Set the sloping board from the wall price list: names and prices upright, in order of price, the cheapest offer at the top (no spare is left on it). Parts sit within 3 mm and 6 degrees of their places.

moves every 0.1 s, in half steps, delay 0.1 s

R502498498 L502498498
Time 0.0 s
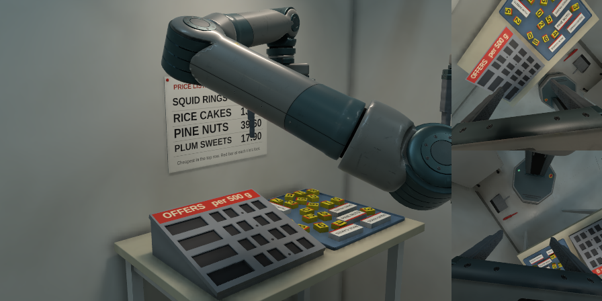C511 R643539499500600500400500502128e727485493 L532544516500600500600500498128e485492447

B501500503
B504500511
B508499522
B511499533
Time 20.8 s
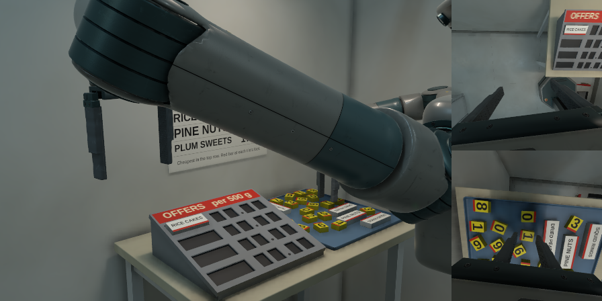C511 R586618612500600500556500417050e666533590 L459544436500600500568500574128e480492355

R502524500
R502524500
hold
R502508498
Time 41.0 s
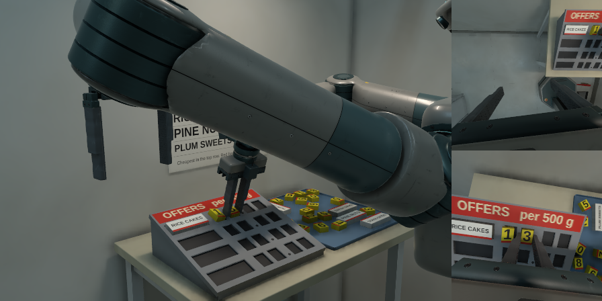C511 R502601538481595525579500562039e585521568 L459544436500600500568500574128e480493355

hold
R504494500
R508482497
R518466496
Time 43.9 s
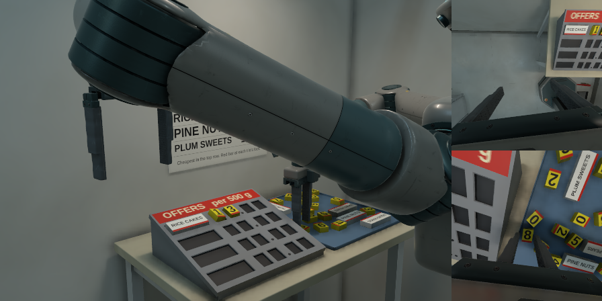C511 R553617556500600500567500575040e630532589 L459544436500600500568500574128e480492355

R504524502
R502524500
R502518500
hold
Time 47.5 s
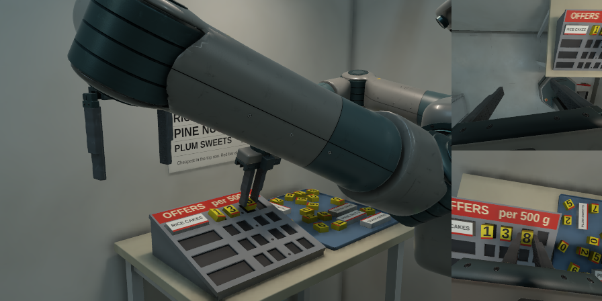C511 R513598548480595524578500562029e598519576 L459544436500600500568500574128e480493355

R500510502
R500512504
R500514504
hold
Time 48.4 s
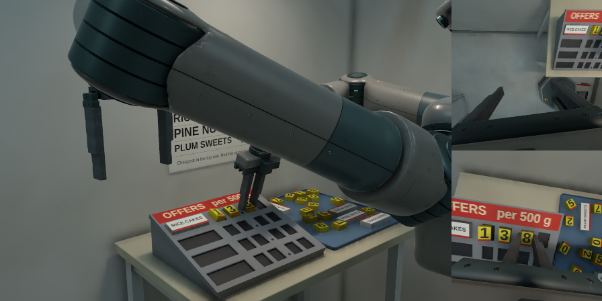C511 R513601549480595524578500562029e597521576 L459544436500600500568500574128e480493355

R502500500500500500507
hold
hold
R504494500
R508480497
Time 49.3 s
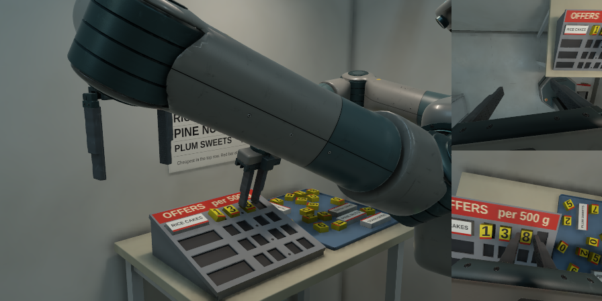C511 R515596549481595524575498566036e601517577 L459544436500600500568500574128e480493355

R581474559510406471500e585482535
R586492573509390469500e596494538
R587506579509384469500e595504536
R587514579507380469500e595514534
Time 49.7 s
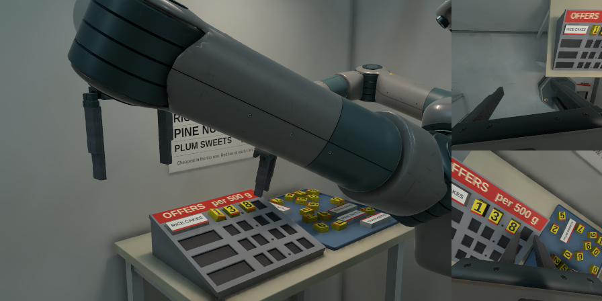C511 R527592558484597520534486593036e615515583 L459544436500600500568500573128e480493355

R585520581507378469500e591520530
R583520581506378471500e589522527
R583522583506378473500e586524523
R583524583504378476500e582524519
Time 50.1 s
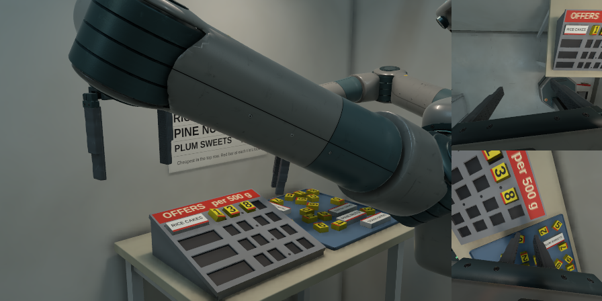C511 R539595570488598514468482593036e630518587 L459544436500600500568500574128e480493355

R583526583502376478500
R583530581500376478500
R581536579500376480500
R579546576498376482500
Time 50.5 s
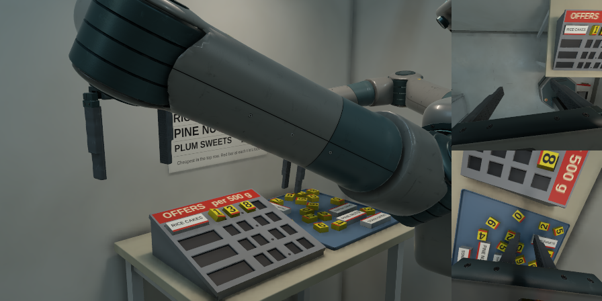C511 R552600583492599509416489553036e642523590 L459544436500600500568500574128e480493355

R572554568499374484500e547532506
R557566553497374486500
R541568537495378488500
R526562520495394490500
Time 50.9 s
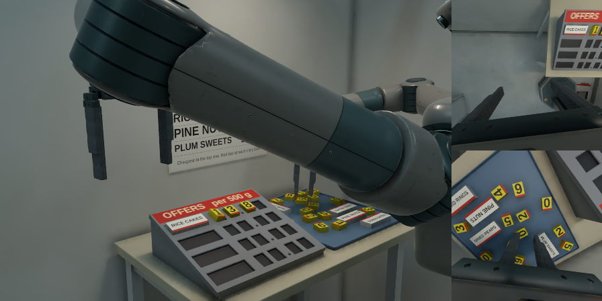C511 R562608593497600503401497489036e649528591 L459544436500600500568500574128e480493355

R515548509495414492500
R506530501498444496500
hold
hold
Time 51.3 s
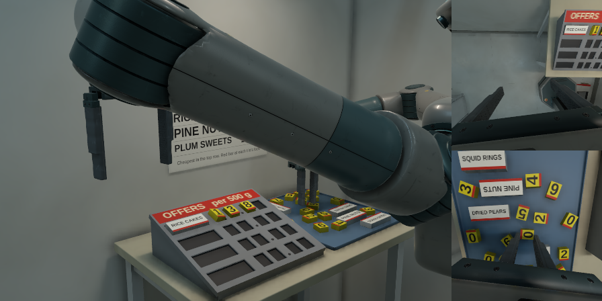C511 R565616595500600500415500448036e649532591 L459544436500600500568500574128e480493355

hold
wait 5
R500498498
hold
hold
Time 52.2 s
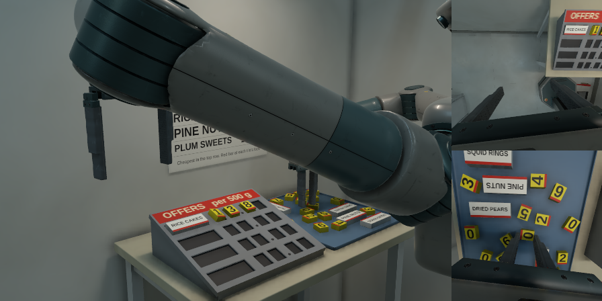C511 R564616595500600500416500445036e648532591 L459544436500600500568500574128e480493355

hold
R502498498500500500514
hold
hold
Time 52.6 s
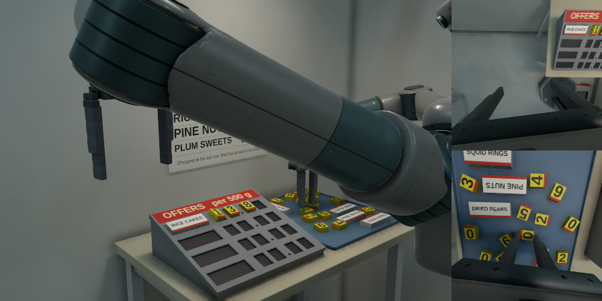C511 R564616595500600500416500445050e648532591 L459544436500600500568500574128e480493355

R504506498
R504518496500502500500
R506526496
R504530498
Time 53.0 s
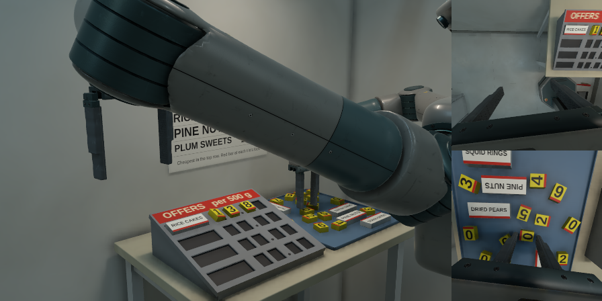C511 R565619594500600500416500446050e648533591 L459544436500600500568500574128e480493355

R504522498
R502514498
hold
hold
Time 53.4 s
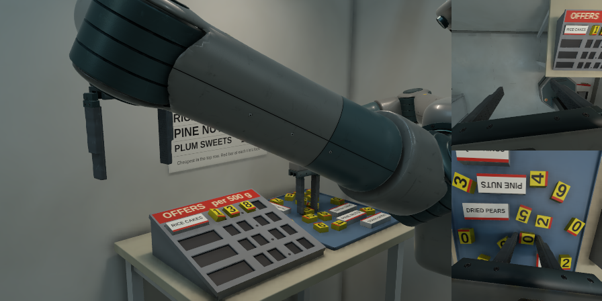C511 R565622594500600500416500446050e648534591 L459544436500600500568500574128e480493355

hold
R502498500500500500484
hold
hold
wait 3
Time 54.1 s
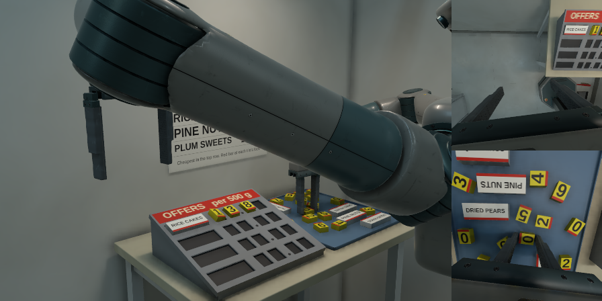C511 R565622594500600500416500446039e648534591 L459544436500600500568500574128e480493355

hold
R502488500500500500494
R502472498
R495450492502508502500e496472498
R484430479504524504500
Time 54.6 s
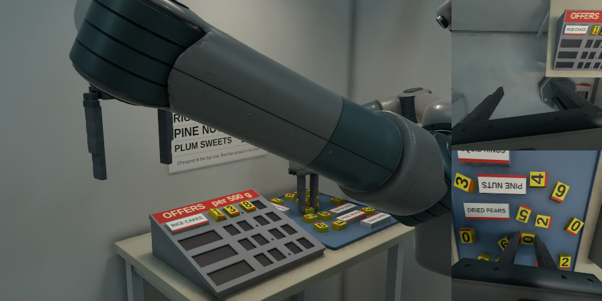C511 R565619594500600500415500447039e648533591 L459544436500600500568500574128e480493355

R467418461507544507500
R447412440509564509500
R432416425509578513500
R423424414509584515500
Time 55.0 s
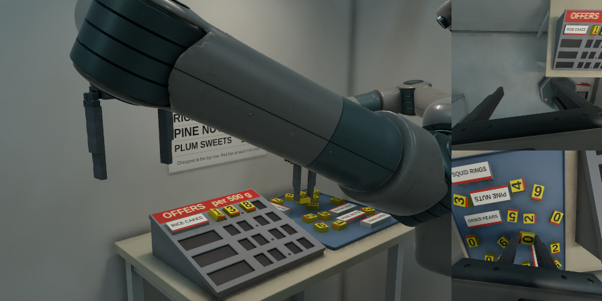C511 R559608588497600504405498468039e646528591 L459544436500600500568500574128e480493355

R418434407508586519500e425456486
R416440403508588521500e412456481
R413444401506588524500e408456478
R411448399504588526500e401458472
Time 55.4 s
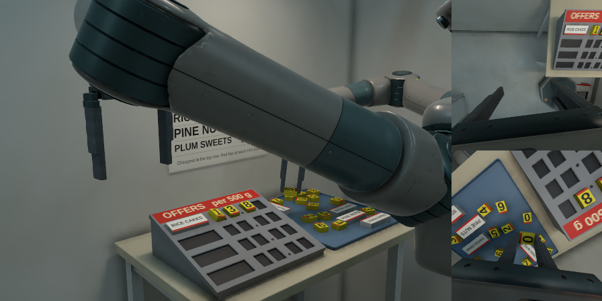C511 R544596572490599513403488519039e632519588 L459544436500600500568500574128e480493355

R407456399502588528500
R403466402501588530500
R411490419501580530500
R427520444498568526500
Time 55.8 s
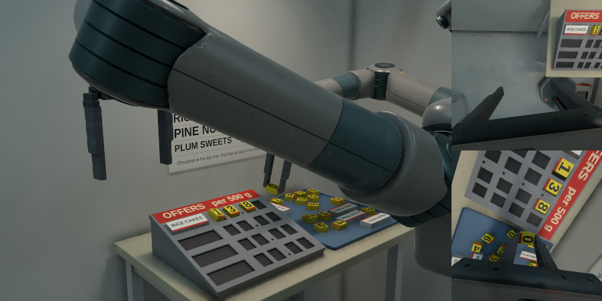C511 R529591558484596521424474560039e615514583 L459544436500600500568500574128e480493355

R449538472498548520500
R471542490499528512500
R486532501
hold
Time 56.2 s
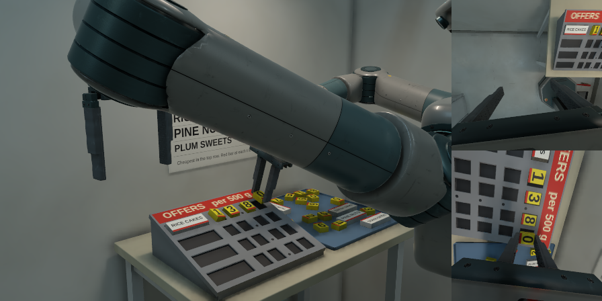C511 R522597554481595524440469574039e608518581 L459544436500600500568500574128e480493355

hold
hold
hold
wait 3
R504498502
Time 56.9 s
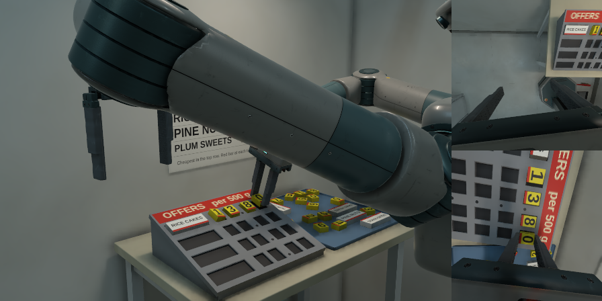C511 R522598555481595525441469575039e607518581 L459544436500600500568500574128e480493355

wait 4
R504500500
R504502500498500500500
R502506500
R500510502
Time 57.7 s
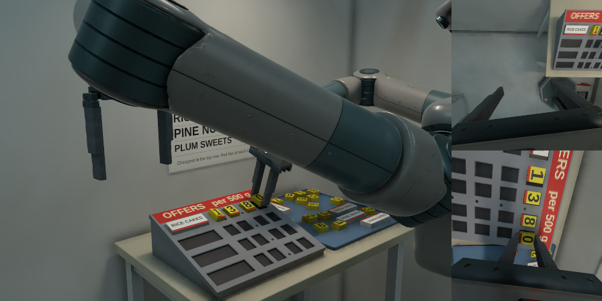C511 R522598555481595524441469575039e608518581 L459544436500600500568500574128e480493355

R500512502
R500514504
R500512504
hold
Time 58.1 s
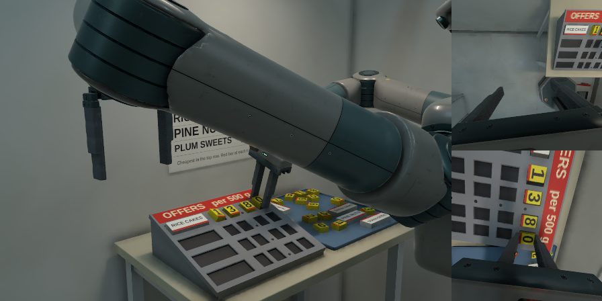C511 R522600555481595524441470575039e607520581 L459544436500600500568500574128e480493355

hold
R502500500
hold
hold
R502500500500500500511
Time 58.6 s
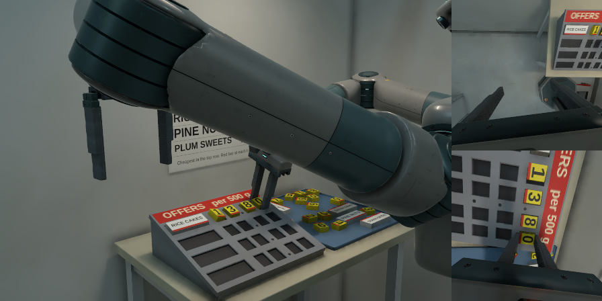C511 R522601555481595524441469575039e607520581 L459544436500600500568500574128e480493355

hold
hold
hold
R504494500
R508480495
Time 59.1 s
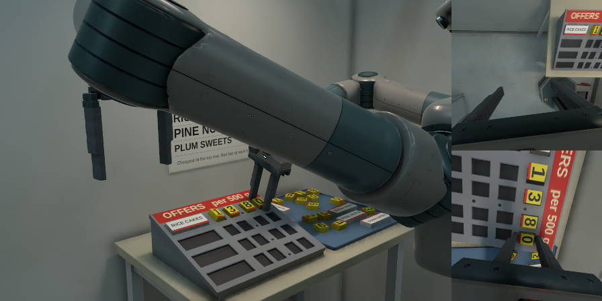C511 R522601555481595524441470575050e607521581 L459544436500600500568500574128e480493355

R512464497500498500500
R519446510500486496500
R529438536501470490500e541464509
R538446573501450484500
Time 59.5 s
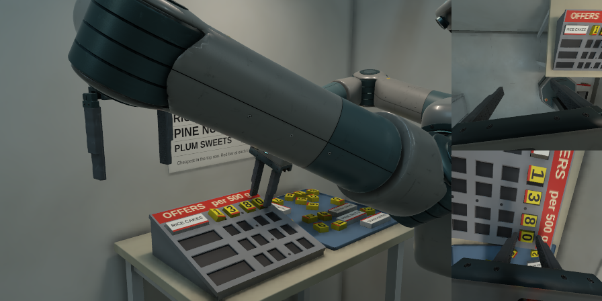C511 R523596556481595523438470573050e610517582 L459544436500600500568500574128e480493355

R543460605500436478500
R545478627500426476500
R542492637500422476500
R540504641500418476500
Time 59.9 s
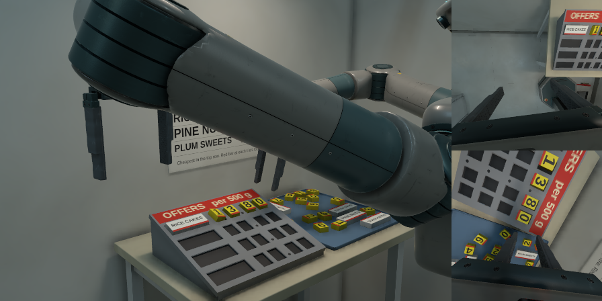C511 R529590571485597518415478548050e622516585 L459544436500600500568500574128e480493355

R540516639498418478500
R539532635498416478500
R539552627496416480500e511540509
R533578608496416482500
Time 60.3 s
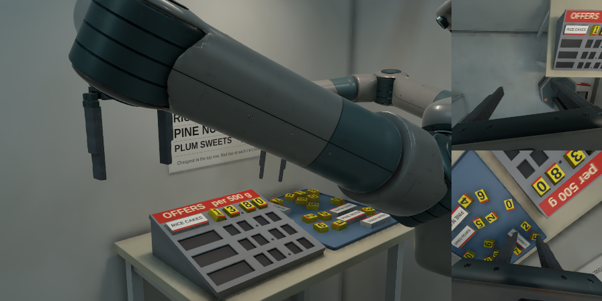C511 R535593593491599511401490506050e627521587 L459544436500600500568500574128e480493355

R527598582495416484500
R518604551495416486500
R512596525493418487500
R509574509493428491500
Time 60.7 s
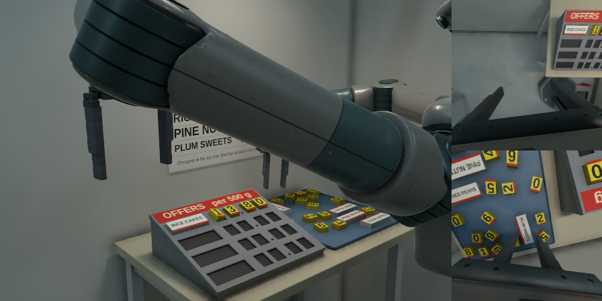C511 R539607605496600504407498462050e624530588 L459544436500600500568500574128e480493355

R506552501495442492500
R504530498498462496500
hold
hold
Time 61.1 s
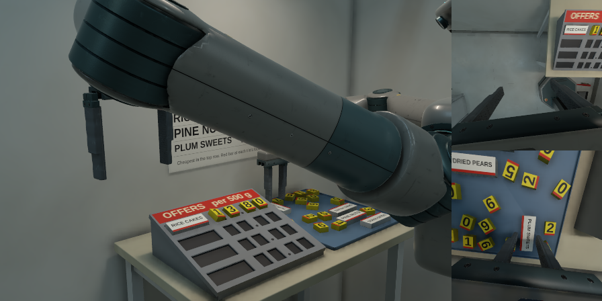C511 R539616606500600500423500437050e622535588 L459544436500600500568500574128e480493355

hold
hold
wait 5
R502510496
R503522494
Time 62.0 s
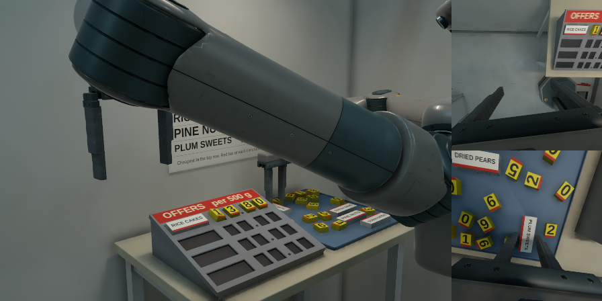C511 R539616606500600500424500435050e622535588 L459544436500600500568500574128e480493355

R503530494
R504528496
R504520498
hold
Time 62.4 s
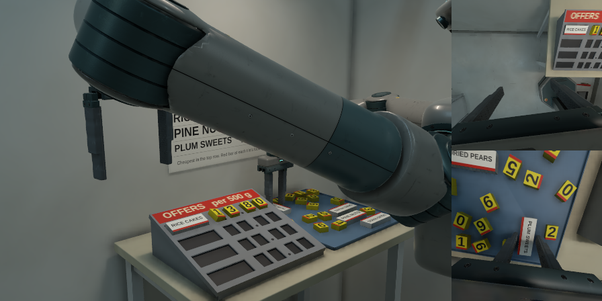C511 R540621605500600500424500435050e622537588 L459544436500600500568500574128e480493355

hold
R502500500
hold
hold
R502498500500500500484
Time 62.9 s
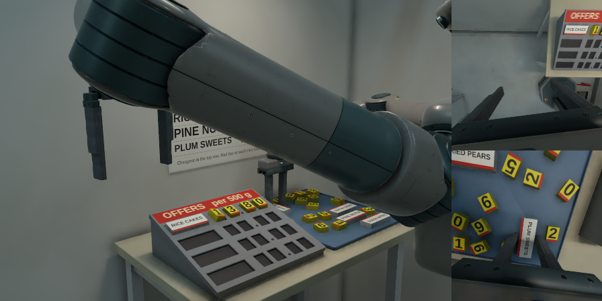C511 R540622605500600500424500435050e622537588 L459544436500600500568500574128e480493355

hold
hold
hold
R502488500
R502474500500500500494
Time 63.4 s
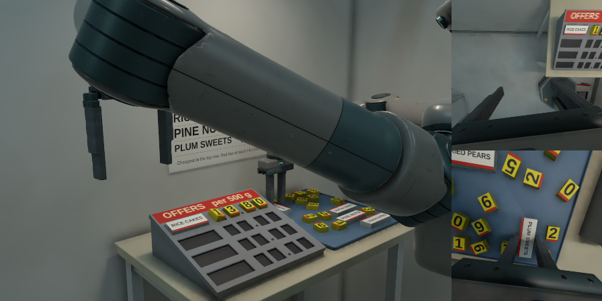C511 R540622605500600500424500435039e622537588 L459544436500600500568500574128e480493355

R502448500500504500500
R502424498500512502500
R495396488502524504500e504444498
R488374475504538506500e504432496
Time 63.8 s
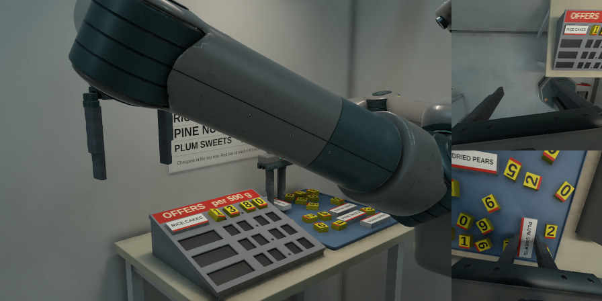C511 R540616605500600500423500437039e623535588 L459544436500600500568500574128e480493355

R476368448506546505500e495426490
R461378419507550507500e481432486
R447402390505552508500e462438479
R437432369505552510500
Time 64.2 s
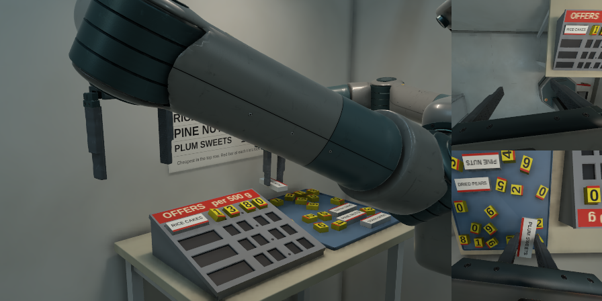C511 R536597599497600504411499455039e623524587 L459544436500600500568500574128e480492355

R432456357503554510500
R429476349503554510500
R429484347503554512500
R429490345503552512500e408472454
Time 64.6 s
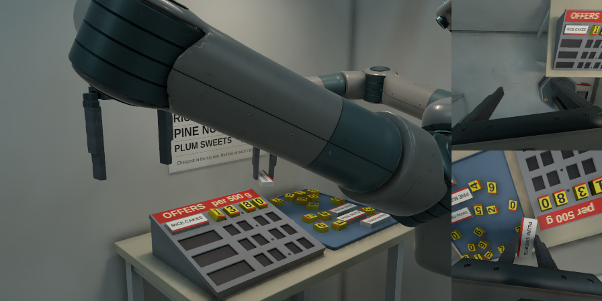C511 R524588575494599509401495486039e611515581 L459544436500600500568500574128e480493355

R427492346501552514500
R427492346501552514500
R427492348501554516500
R429492345501554516500
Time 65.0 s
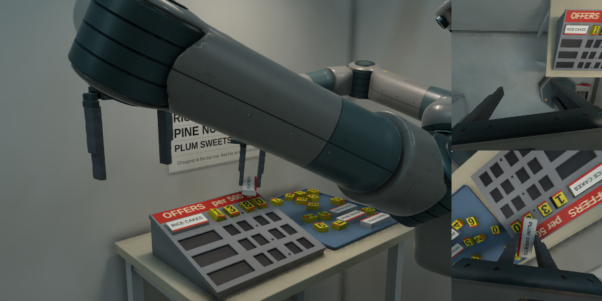C511 R512587552490599513402488514039e596511573 L459544436500600500568500574128e480493355

R429492347501552516500
R429490347499552516500e392480405
R427494348500552518500
R425502348500552518500
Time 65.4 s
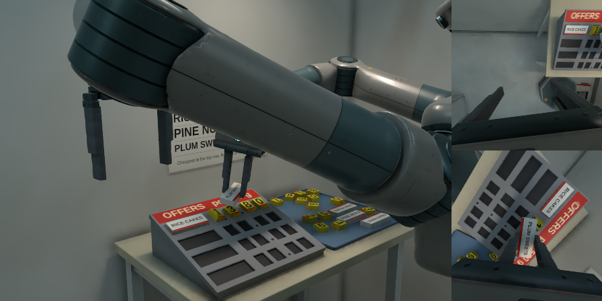C511 R500586528487598517411481541039e579508559 L459544436500600500568500574128e480493355

R426520360500552518500
R427542378498552518500
R436562413498548518500
R452574452498540518500
